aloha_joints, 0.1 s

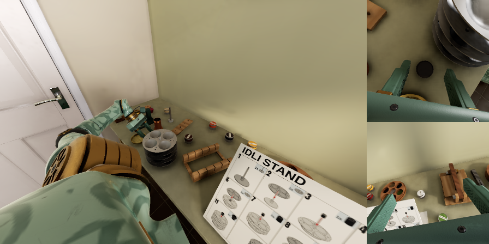R joints 30 110 19 135 -105 64 29, 440 -296 455, 85 18 -50, 22 -98 1, 110. L joints -38 57 59 70 -111 112 -131, 247 652 72, 41 -45 -79, -74 -67 0, 56. Torso joints 284. Base. Head 59 34. Camera 134 76 537, 43 70 -56, 85 -52 0
[-0.657, 1.003, 1.038, 1.218, -1.945, 1.956, -2.278, 0.51, 0.519, 1.924, 0.329, 2.357, -1.828, 1.118, 0.498, 1.00, 0.284, 0.000, 0.000, 0.000, 1.022, 0.599]

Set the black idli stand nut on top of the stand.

[-0.637, 0.997, 1.010, 1.212, -1.942, 1.934, -2.277, 0.47, 0.518, 1.925, 0.329, 2.357, -1.827, 1.118, 0.499, 1.00, 0.284, 0.000, 0.000, 0.000, 1.021, 0.598]
